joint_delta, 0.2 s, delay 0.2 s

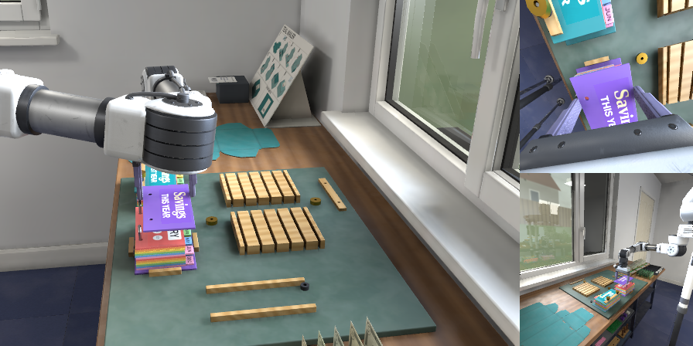R joints 29 85 -98 126 82 -87 9, 555 217 117, 0 0 -100, 100 -1 0, 93. Torso joints 671. Base. Camera 540 -859 627, 17 90 -40, 98 -18 2

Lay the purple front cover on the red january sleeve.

R497499495515495500518490
